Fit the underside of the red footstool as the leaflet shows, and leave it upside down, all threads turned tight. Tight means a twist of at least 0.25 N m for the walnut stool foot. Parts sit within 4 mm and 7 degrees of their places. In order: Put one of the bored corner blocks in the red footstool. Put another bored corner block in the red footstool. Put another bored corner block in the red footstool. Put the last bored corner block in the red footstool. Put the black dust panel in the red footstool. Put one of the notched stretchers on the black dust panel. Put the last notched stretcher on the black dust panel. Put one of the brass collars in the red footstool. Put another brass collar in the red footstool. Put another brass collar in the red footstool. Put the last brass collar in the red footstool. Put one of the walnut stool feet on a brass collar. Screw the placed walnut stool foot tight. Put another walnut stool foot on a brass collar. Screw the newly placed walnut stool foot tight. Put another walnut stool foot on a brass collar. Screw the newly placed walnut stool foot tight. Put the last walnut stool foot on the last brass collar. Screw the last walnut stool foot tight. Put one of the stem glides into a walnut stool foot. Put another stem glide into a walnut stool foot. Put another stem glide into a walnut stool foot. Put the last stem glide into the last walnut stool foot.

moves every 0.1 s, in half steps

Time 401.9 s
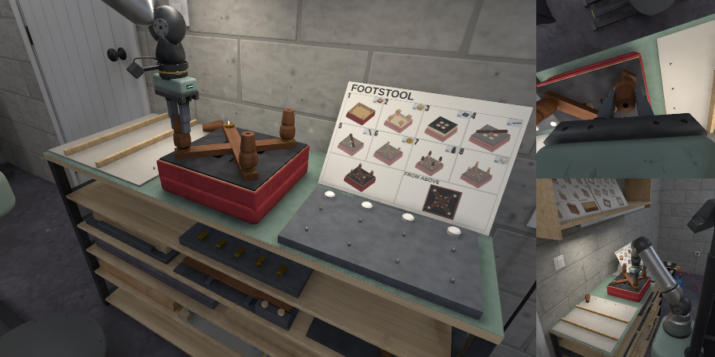C530 R442569432500600500424500565033e362468434

R501498498500500500510
hold
hold
hold
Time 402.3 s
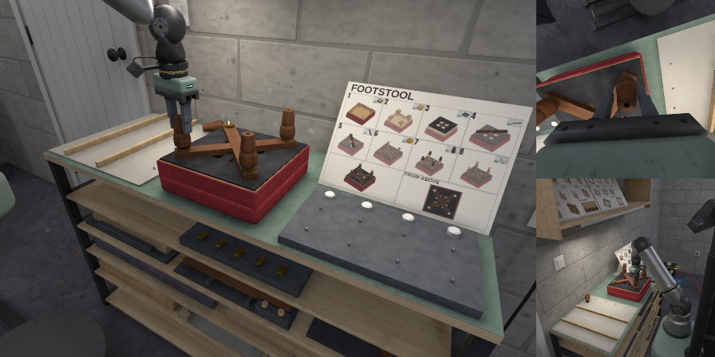C530 R442569432500600500424500565043e362468433

R499500502500492500500
R498500499500462500500
R498500499498430499500
R500502500500410500500
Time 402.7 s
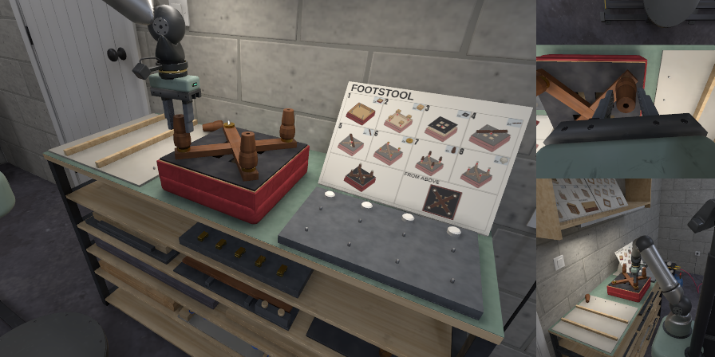C530 R442569432501600500405501532043e362466431

R499500502500400500500
R500500500500398500500
R500500500500398500500
R500500500500398500500
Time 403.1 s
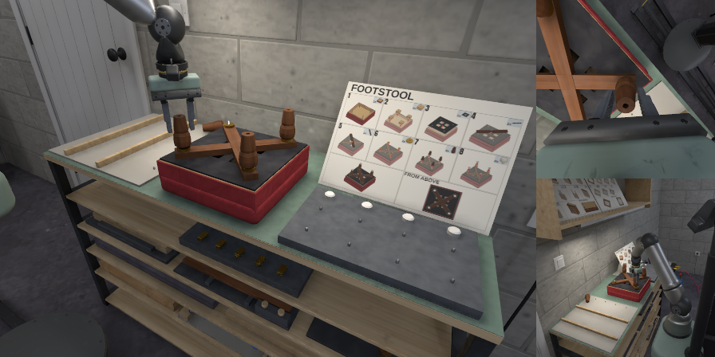C530 R442569432501600500411501455043e364464424

R500498500500398500500
R500500500499396502500
R500500500499396502500
R500500500500398500500
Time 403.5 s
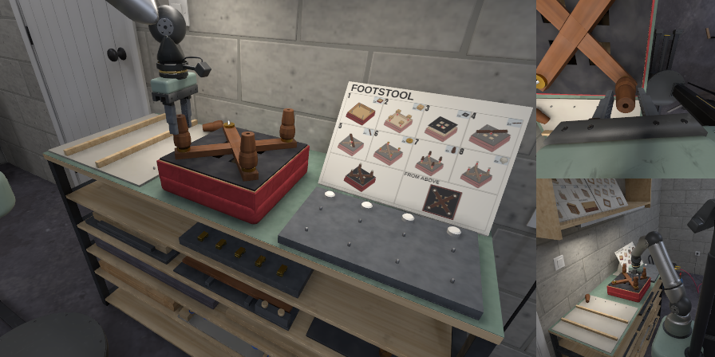C530 R442569432500600500470500405043e367462418

R500500500500398500500
R500500500500398500500
R500500500500398500500
R500500500500398500500
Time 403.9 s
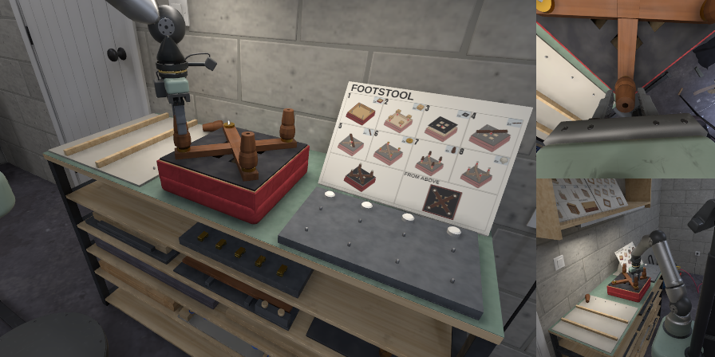C530 R442569432500600500547500412043e368461412

R500500500500398500500
R500500500500396500500
R500500500500396500500
R502500501500398500500
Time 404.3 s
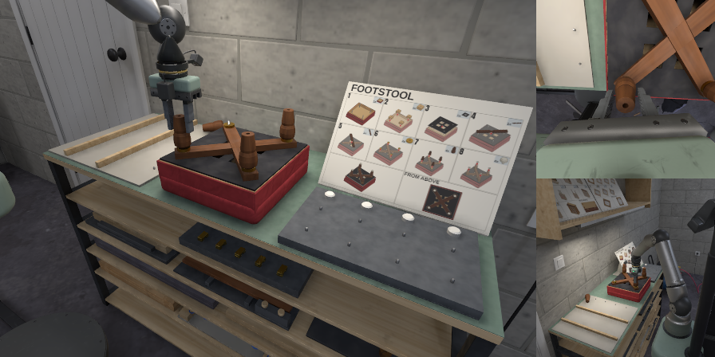C530 R442569432500600500596500473043e370461407

R500500500500398500500
R500500500500398500500
R500500500500398500500
R500500500500398500500
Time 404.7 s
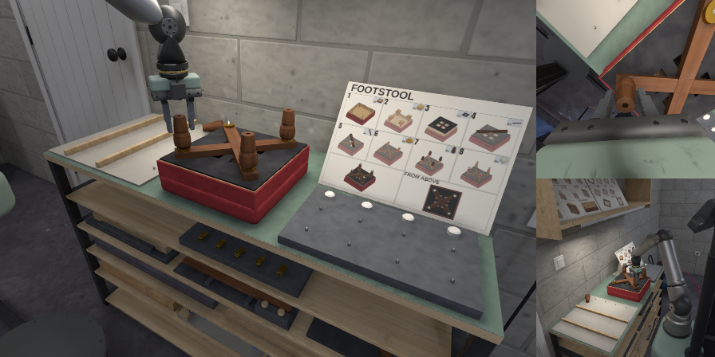C530 R442569432500600500591500541043e372461402

R500500500500398500500
R500500500500398500500
R500500500500402500500
R500500500500424500500
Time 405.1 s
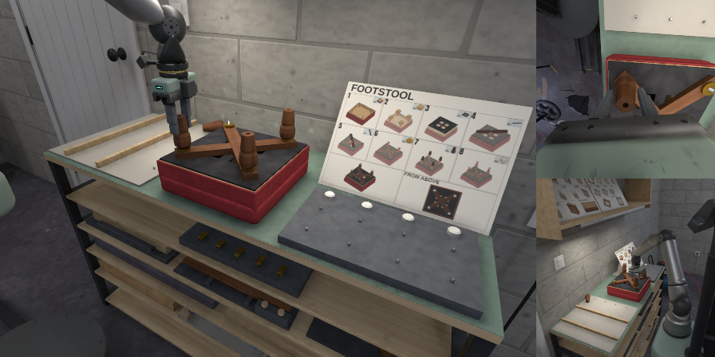C530 R442569432500600500529500596043e374461397

R500502500500452500500
R500502500500478500500
hold
R500500500500500500500
hold
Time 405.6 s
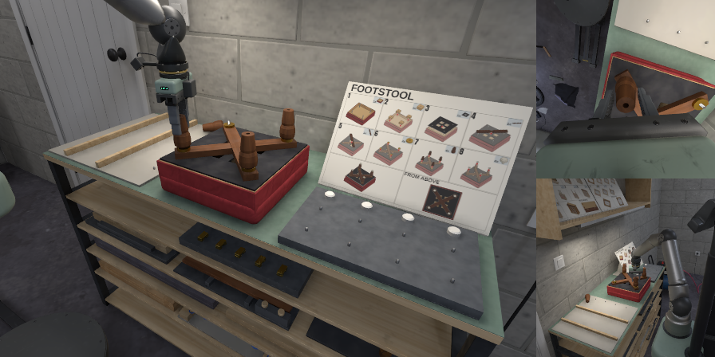C530 R442569432500600500514500599043e375462396

R500500500500500500460
R499500502500500500460
R498500499500500500466
hold
R498500499500506500500
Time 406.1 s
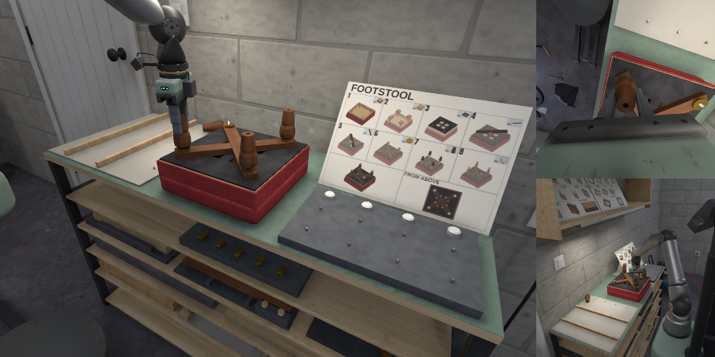C530 R442569432500600500514500599033e375462396

R500500500500530500500
R500500500500556500500
R500500500500580500500
R500500500500596500500
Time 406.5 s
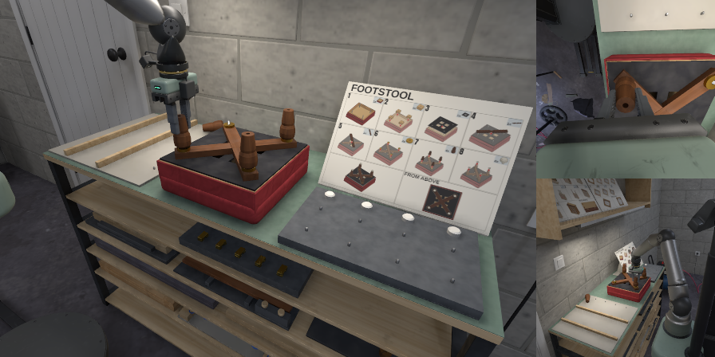C530 R442569432500600500551500586033e374461398

R500500500500602500500
R500500500500604500500
R499500502501604498500
R499500502501602498500
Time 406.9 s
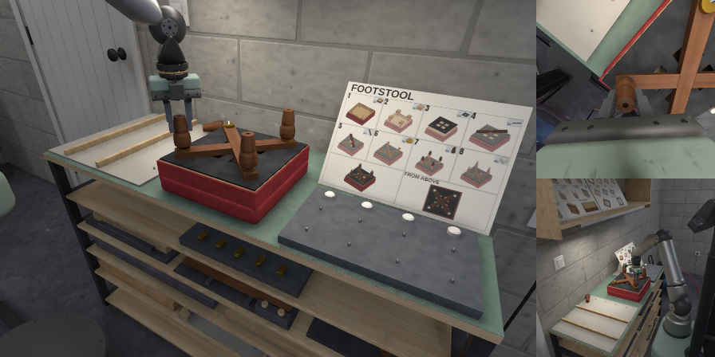C530 R442569432500600500597500523033e372461403

R500500500501602498500
R502500501501604498500
R502500501501604498500
R502500501501602498500
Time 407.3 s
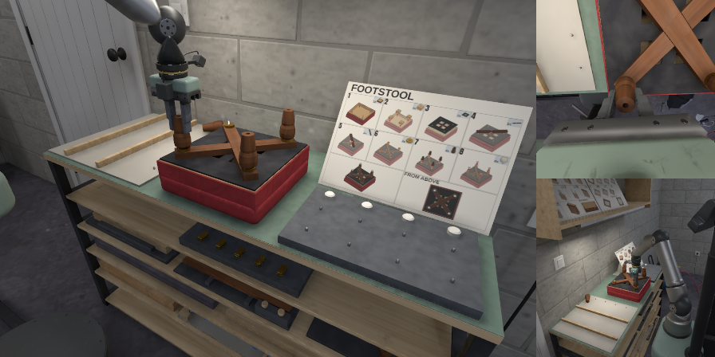C530 R442569432500600500584500446033e370461408

R502500501501602498500
R502500501500604500500
R502500501500604500500
R502500501500602500500
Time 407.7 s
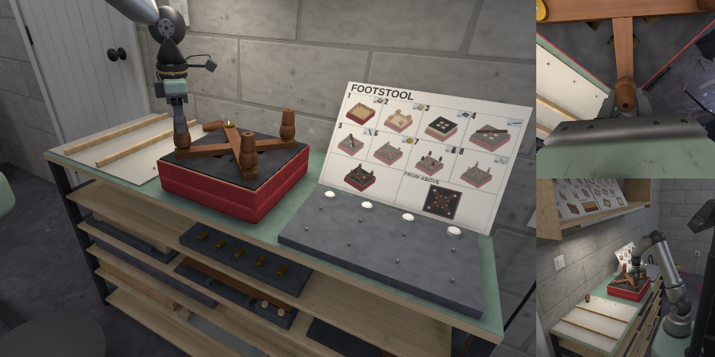C530 R442569432500600500520500402033e368462413

R502500501498602499500
R503500499498602499500
R503500499498604499500
R503498499498604499500e488508534
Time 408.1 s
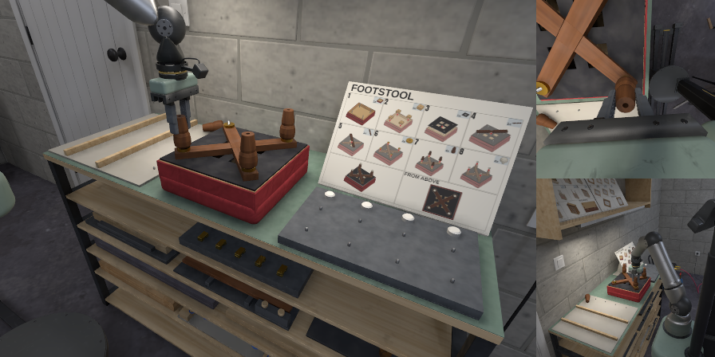C530 R442569432500600500444500417033e366463419

R503498499498602499500
R503498499498602499500
R501498498500604500500
R501498498500604500500
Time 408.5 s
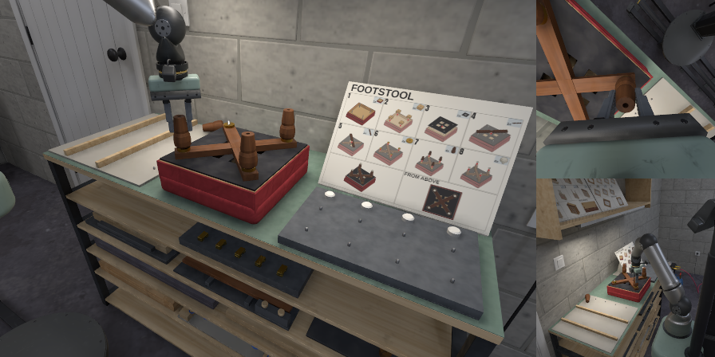C530 R442569432500600500402500483033e364465426

R501498498498602499500
R501498498498598499500
R501498498500584500500
R501498498500562500500
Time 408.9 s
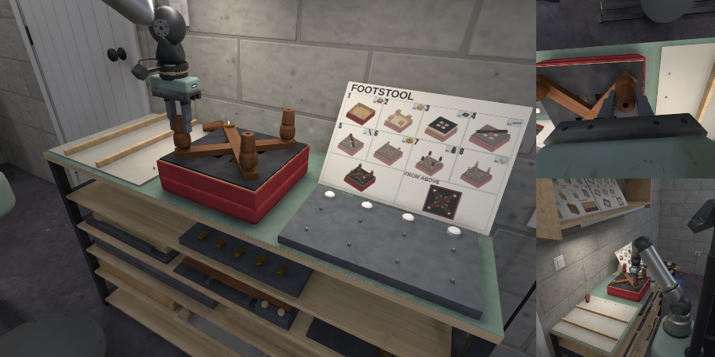C530 R442569432500600500412500547033e362468433

R499498497500532500500
R499498497500510500500
hold
hold
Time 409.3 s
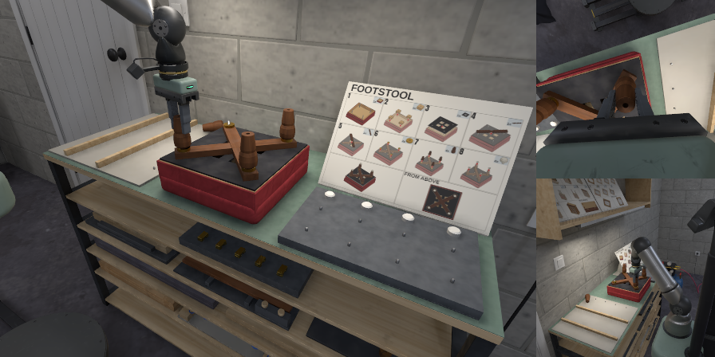C530 R442569432500600500424500565033e362468434

R499498497500500500510
hold
hold
hold
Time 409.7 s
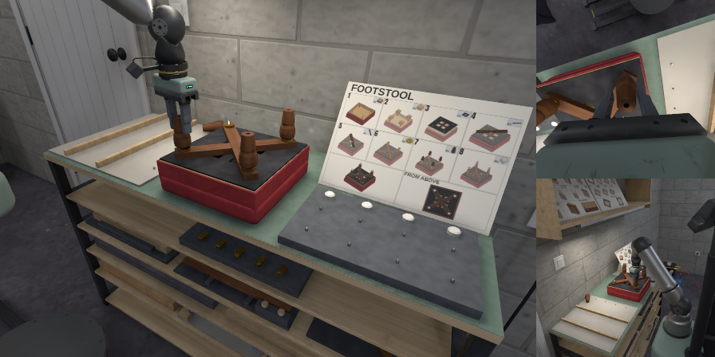C530 R442569432500600500424500565043e362468434

R499502502500478500500
R500500500498444499500
R501500498498418499500
R499500502499404502500
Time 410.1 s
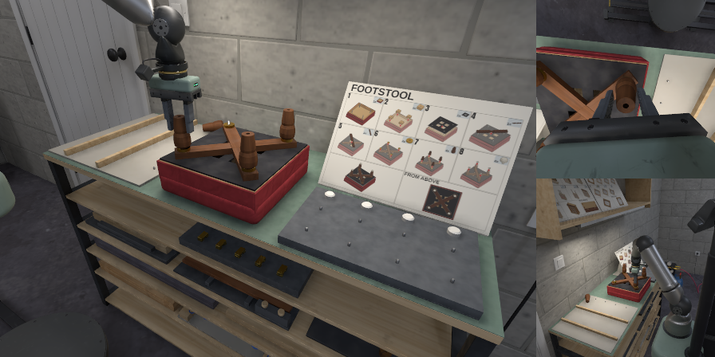C530 R442569432501600500405501532043e363466431

R500500500499398502500
R500500500500398500500
R500500500500398500500
R500500500500398500500
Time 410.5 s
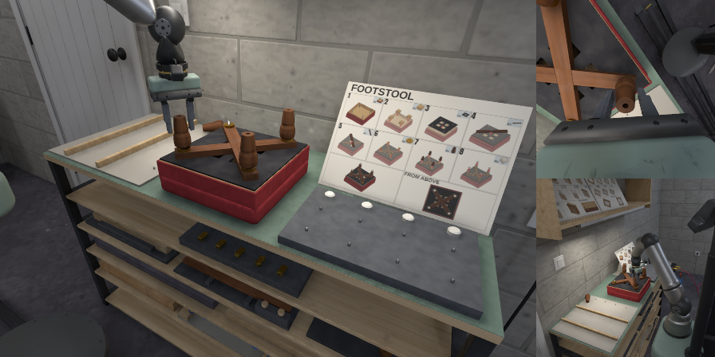C530 R442569432501600500416500446043e365464424

R500500500500398500500
R500498500500398500500
R500500500499396502500
R500500500499396502500
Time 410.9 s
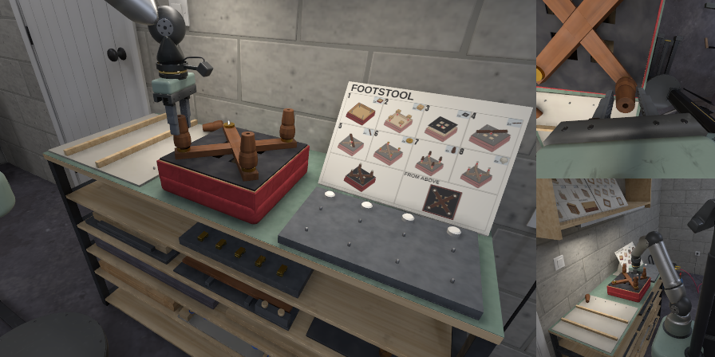C530 R442569432500600500480500402043e367462417

R500500500500398500500
R500500500500398500500
R500500500500398500500
R500500500500398500500
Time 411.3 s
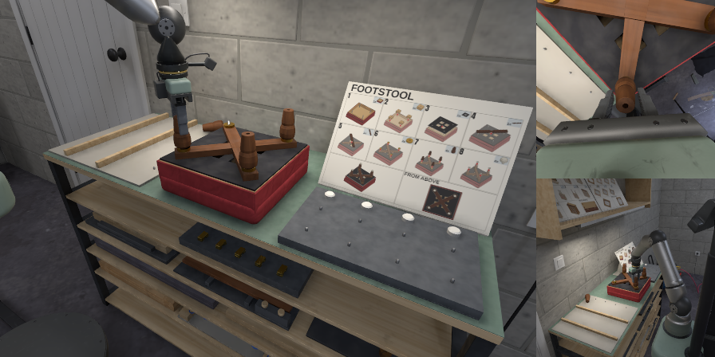C530 R442569432501600500556500417043e368461412

R500500500500396500500
R500500500500396500500
R500500500500398500500
R500500500500398500500
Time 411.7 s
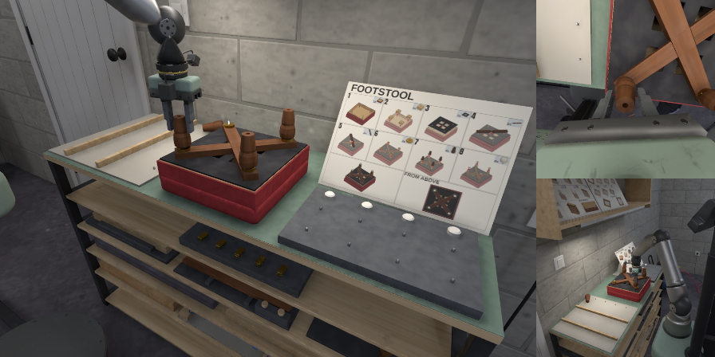C530 R442569432500600500598500482043e370461406

R500500500500398500500
R500500500498398499500
R500500500498398499500
R500500500500398500500
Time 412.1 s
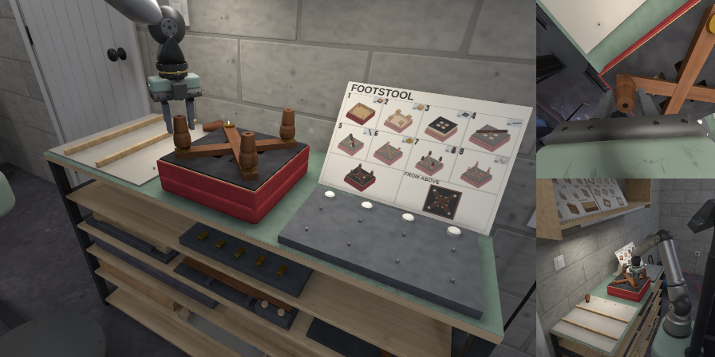C530 R442569432501600500581500558043e372461402

R500500500500396500500
R500500500500396500500
R500500500499414502500
R500502500500440500500
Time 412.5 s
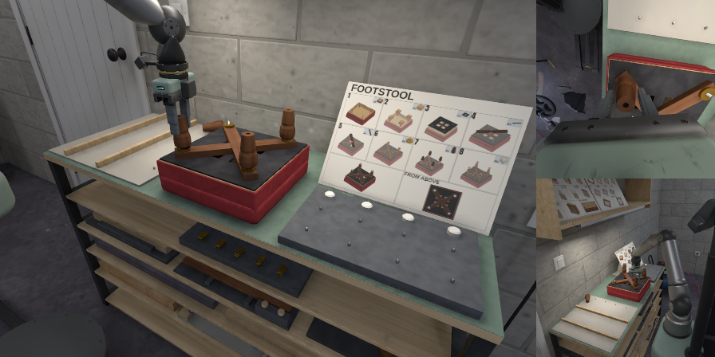C530 R442569432500600500524500597043e374462397

R500502500500466500500
R500500500500488500500
R500500500500498500500
hold
hold
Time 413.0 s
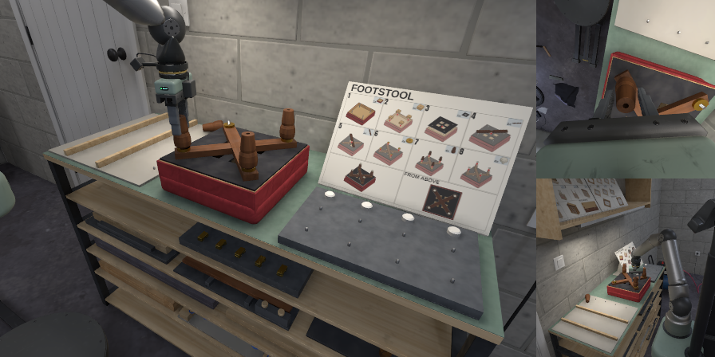C530 R442569432500600500514500599043e375462396

R500500500500500500460
R500500500500500500460
R500500500500500500466
hold
R500500500500516500500
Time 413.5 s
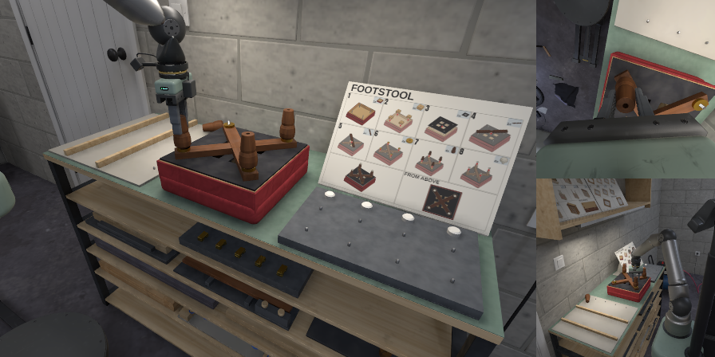C530 R442569432500600500514500599033e375462396

R500500500500544500500
R500500500500570500500
R500500500500590500500
R500500500500600500500
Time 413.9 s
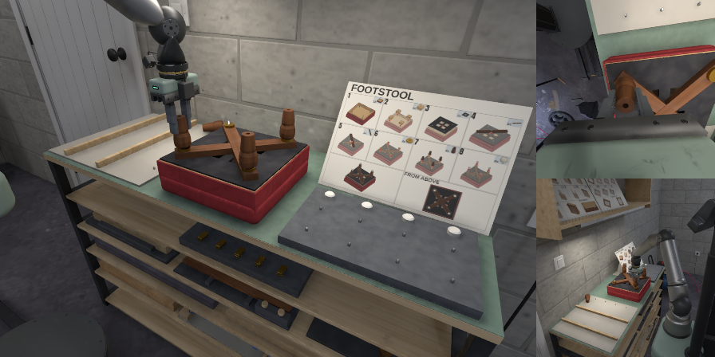C530 R442569432500600500560500580033e373461399

R500500500500602500500
R500500500501602498500
R500500500501602498500
R500500500501604498500
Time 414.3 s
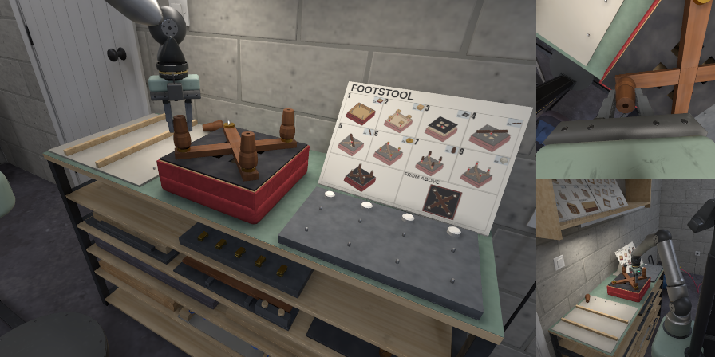C530 R442569432500600500599500514033e372461404

R500500500501604498500
R500500500501602498500
R500500500500602500500
R500500500498602499500
